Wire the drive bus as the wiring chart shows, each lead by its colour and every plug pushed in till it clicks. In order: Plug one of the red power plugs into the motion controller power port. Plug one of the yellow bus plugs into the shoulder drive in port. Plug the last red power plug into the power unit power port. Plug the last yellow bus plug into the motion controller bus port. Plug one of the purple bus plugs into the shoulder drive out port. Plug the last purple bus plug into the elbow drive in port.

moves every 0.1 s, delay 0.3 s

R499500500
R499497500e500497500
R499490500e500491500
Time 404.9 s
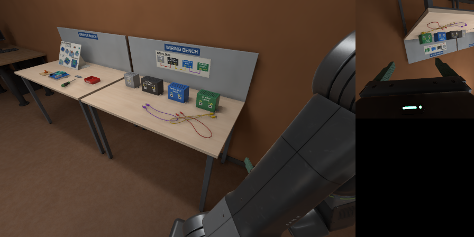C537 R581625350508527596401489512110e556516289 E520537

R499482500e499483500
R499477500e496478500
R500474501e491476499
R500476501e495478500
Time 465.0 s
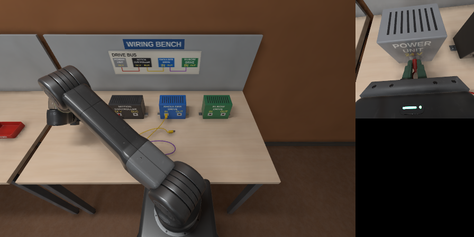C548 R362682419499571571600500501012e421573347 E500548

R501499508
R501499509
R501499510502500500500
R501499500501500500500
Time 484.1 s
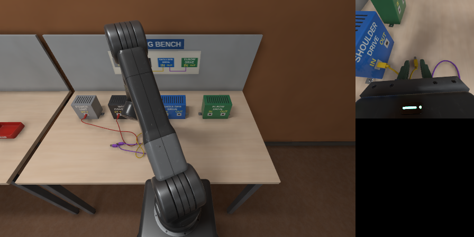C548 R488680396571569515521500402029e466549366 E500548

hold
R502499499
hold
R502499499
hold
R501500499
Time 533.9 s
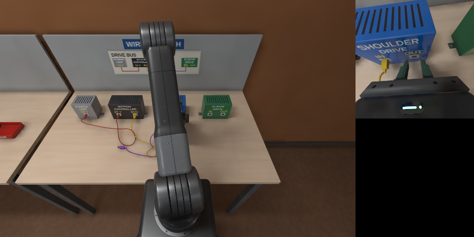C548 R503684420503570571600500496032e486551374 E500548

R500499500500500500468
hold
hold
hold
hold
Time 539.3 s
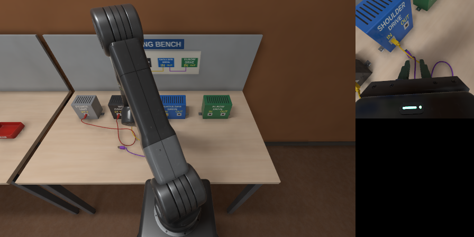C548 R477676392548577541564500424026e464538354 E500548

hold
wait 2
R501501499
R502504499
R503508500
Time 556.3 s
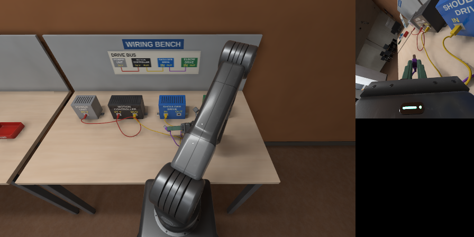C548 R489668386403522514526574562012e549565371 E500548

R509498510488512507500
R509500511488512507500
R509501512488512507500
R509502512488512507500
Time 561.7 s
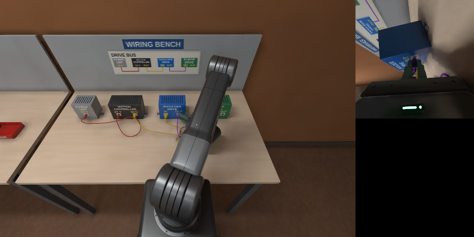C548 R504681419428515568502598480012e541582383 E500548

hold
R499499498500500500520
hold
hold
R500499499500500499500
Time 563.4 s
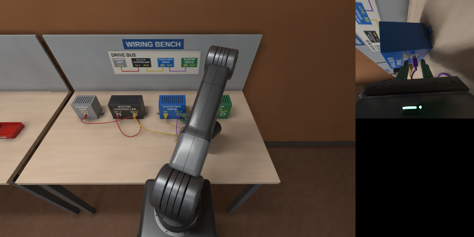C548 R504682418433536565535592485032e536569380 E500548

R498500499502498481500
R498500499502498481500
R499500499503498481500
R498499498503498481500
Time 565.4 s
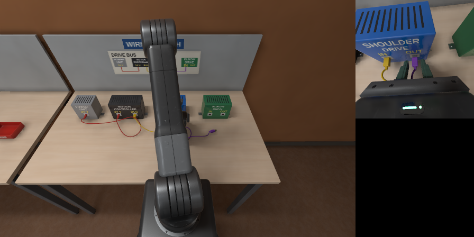C548 R503683418500571570600500501032e488550373 E500548

hold
hold
R501499499500500499500
hold
R501499500
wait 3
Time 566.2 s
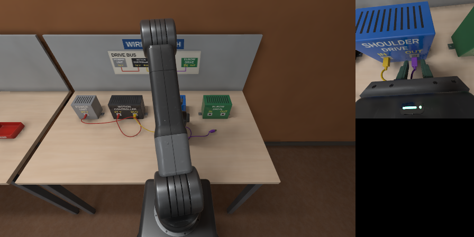C548 R503683418500571570600499501032e488549373 E500548

R500499499500500501500
R499498499501500501468
R500497499
hold
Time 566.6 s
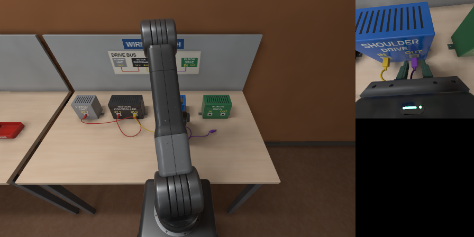C548 R503683418500571570600500500032e488549373 E500548

hold
hold
R500500499501500501500
R500500499503500501500
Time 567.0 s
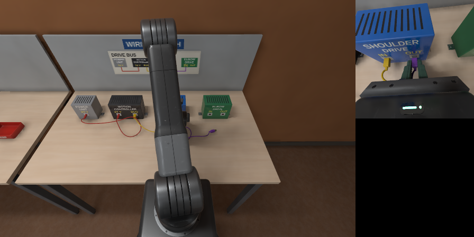C548 R503682418500571571600500501015e488549373 E500548

R500500500505500500500
R500500501506500499500
R500500502505500500500
R500500504
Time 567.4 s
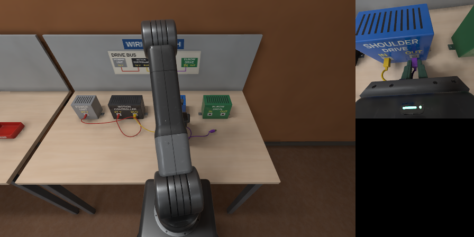C548 R503682418499568574600501501014e488551374 E500548

R500499505
R500499506
R500499508
R500499509
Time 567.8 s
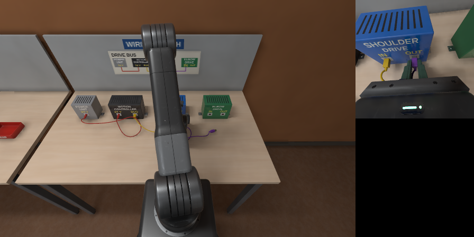C548 R503682419499565576600501501014e487553376 E500548

R500499509
R500499508
R500499509
R500500500500500500500
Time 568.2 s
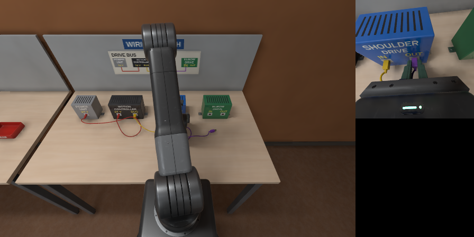C548 R503682421499565576600501501014e488553376 E500548

R500500500501500500500
hold
hold
hold
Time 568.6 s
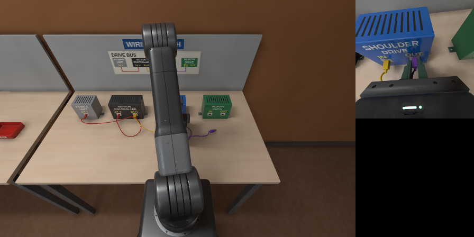C548 R503682420499565576600501501014e488553376 E500548

hold
R500499499
hold
hold
hold
hold
R500499499500500500515
R500499499500500500514
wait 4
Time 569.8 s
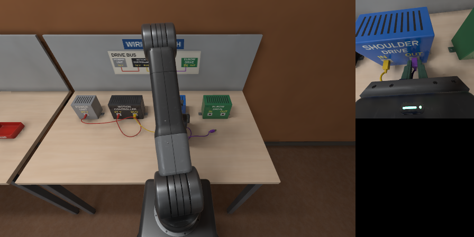C548 R503682420499565576600501501014e488553375 E500548

R500498499
R500496498501500500500
R501492495501501500500
R502488492500502500500
R504485490500504500500
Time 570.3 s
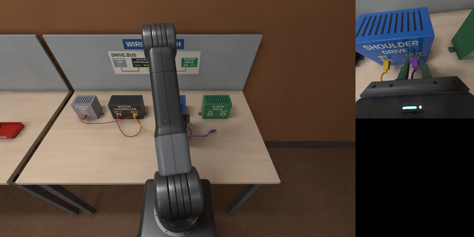C548 R503682420499565576600501501028e487552375 E500548

R507485489500507501500
R511486491499511501500
R515490492498515501500
R518493491498517501500
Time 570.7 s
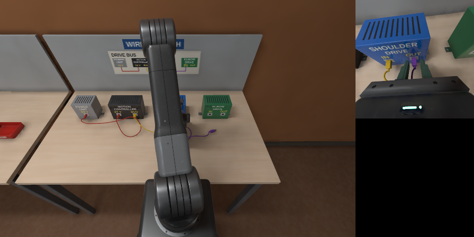C548 R504678417502565576600501497028e487548372 E500548

R521495491499518501500
R523496490498518501500
R524497490498518501500
R525498489498518502500
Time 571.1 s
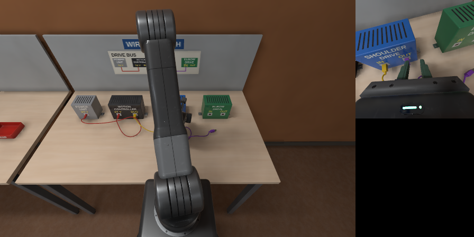C548 R511673413518566572596502474028e488541366 E500548

R526500488498518502500
R527501488498517501500
R527502488498517501500
R526502489498518501500
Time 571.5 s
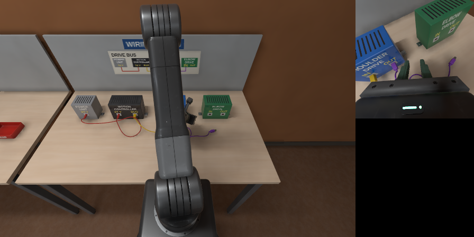C548 R522672409535569563586503449028e493538364 E500548

R526504488498518501500
R525505488498518502500
R524506489498518502500
R522506490498517501500
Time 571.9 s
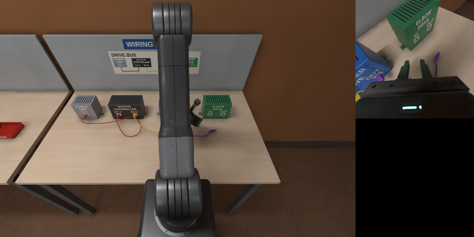C548 R533673404549571550569503428028e501538364 E500548

R520507490498517501500
R517507491499516501500
R513507493499514501500
R509505495499511501500
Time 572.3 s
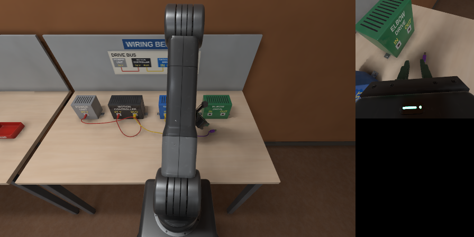C548 R543676400559574533548502412028e508540366 E500548

R506503497499508501500
R503501497
R501500499500501500500
hold
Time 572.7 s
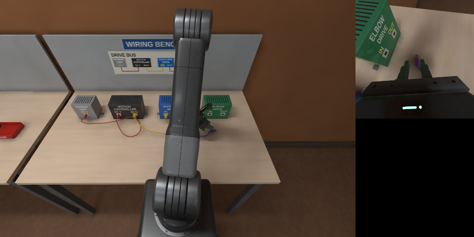C548 R549679398563575520530501405028e512542367 E500548

hold
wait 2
R501502499
R502505499
R503509499500499500500
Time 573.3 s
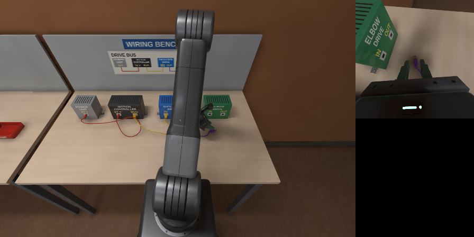C548 R549679397563575519528501404028e513542368 E500548

R504513500500498500500
R505515500500498500500
R505516500
R504513500500499500500
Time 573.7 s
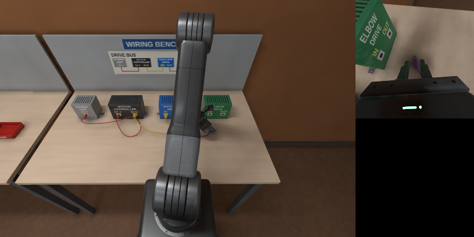C548 R551683398563575520529501404028e514546370 E500548

R503510500
R502507500
R501504500
hold
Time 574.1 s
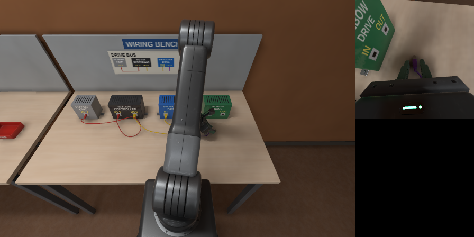C548 R553690398562575520531500405028e515551374 E500548

hold
R500499499500500500472
hold
hold
R499500499
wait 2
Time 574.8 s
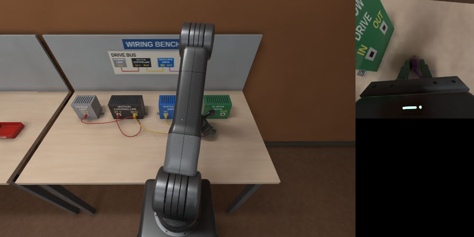C548 R553691398562575520531500405028e516552375 E500548

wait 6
R499500499500500500516
hold
hold
hold
hold
hold
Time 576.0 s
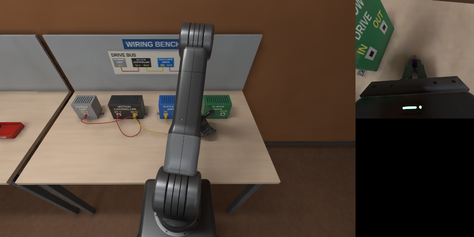C548 R553691398563575520531500405012e515553375 E500548

R500499500
R502499500
R503499500
R502499500
R501499500
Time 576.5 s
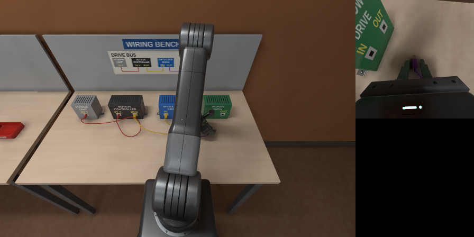C548 R553691398562575520531500405028e516553375 E500548

hold
hold
R500499499500500500472
hold
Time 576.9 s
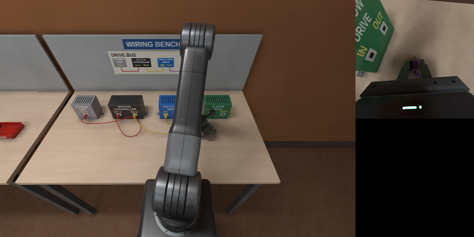C548 R554691399562575520531500405028e516553375 E500548

hold
hold
hold
hold
hold
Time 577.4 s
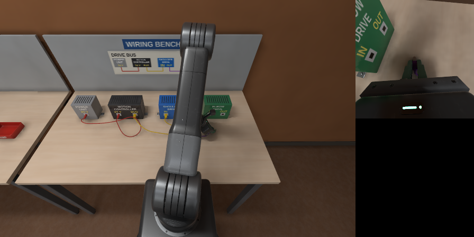C548 R554691399562575520531500405012e516552375 E500548

hold
R500500499500500500516
hold
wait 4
R500499499
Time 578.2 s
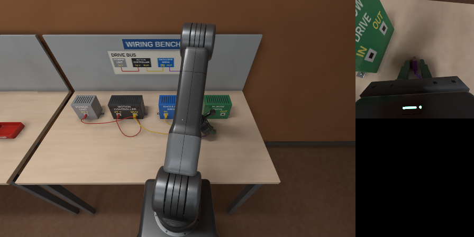C548 R554691399562576520531500405028e516553375 E500548

R501499500
R502499500
R503499500
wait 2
R500499500500500500472
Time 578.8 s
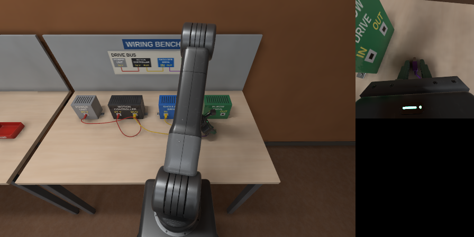C548 R555691399562576520531500405028e517553375 E500548

hold
hold
hold
hold
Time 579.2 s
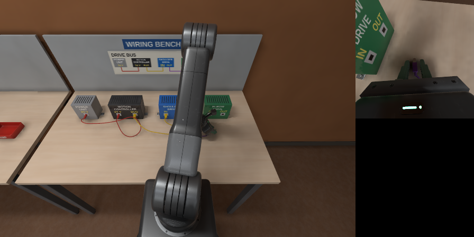C548 R555691399562576520531500405028e517552375 E500548

hold
hold
hold
R500500499501500500514
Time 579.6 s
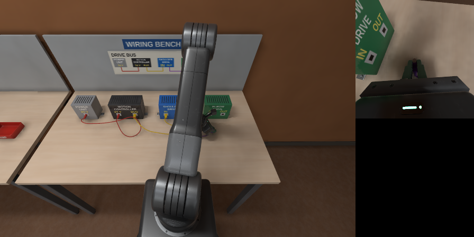C548 R555691399562576520531500405012e517552375 E500548

R500500499501500500512
hold
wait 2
R499499499
hold
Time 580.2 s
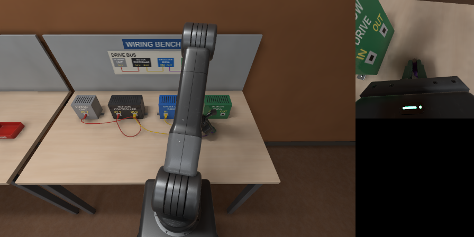C548 R555691399562575521531501405020e517553375 E500548

R498499498
R496499498
R494499497
R494499497
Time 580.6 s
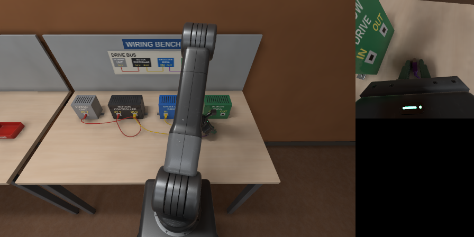C548 R555691399562575521531501405024e517553375 E500548

R495500498
R497500499
hold
R499499499500500500476
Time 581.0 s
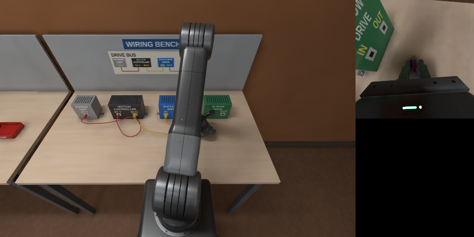C548 R553691398562575521531501405024e515552375 E500548

hold
hold
hold
hold
hold
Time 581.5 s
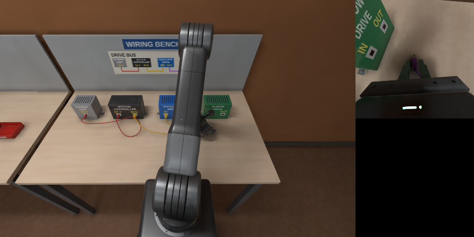C548 R552691398562575520531501405012e515552375 E500548

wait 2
R500496499
R500492499500500499500
R502488499500498498500
R504486500501496496500
R509487499503494493500
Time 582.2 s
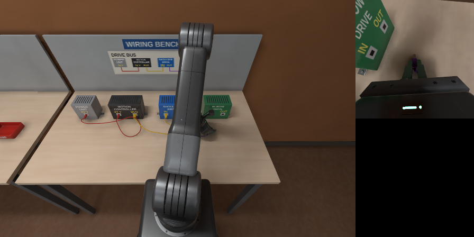C548 R552690398562575520531500405012e515551374 E500548

R513488499505491491500
R516490500506489491500
R518492500508487491500
R520493500510486494500
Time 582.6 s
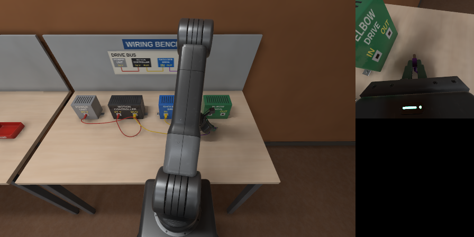C548 R555685398566570527538501407012e513549373 E500548

R520492501512487498500
R519491502513488502500
R515492503514489505500
R509493504514489508500
